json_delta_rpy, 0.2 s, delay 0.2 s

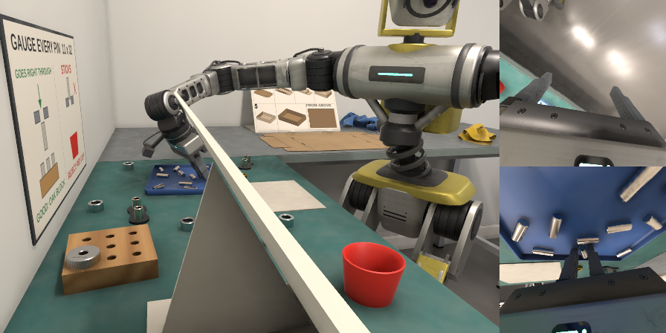R 335 -370 819, -50 9 -86, -18 -98 0, 18. L 303 463 960, 0 0 -100, 0 100 0, 110. Base. Camera 882 324 1096, -69 -67 -28, -70 71 3

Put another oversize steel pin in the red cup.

{"right": {"grip": 0.00}}
